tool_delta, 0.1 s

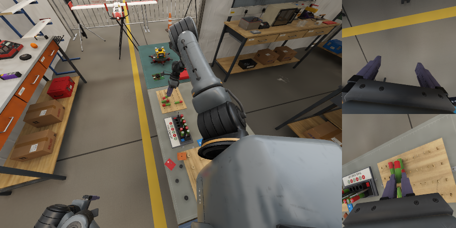R -18 631 625, -31 90 -30, -15 27 95, 17. L -375 696 -71, 0 100 0, -8 0 -100, 94. Base. Head -85 55. Camera 716, 0 82 57, 100 0 0

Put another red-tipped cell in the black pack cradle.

R496466503502486511483 L500500500 B500500500 E500500
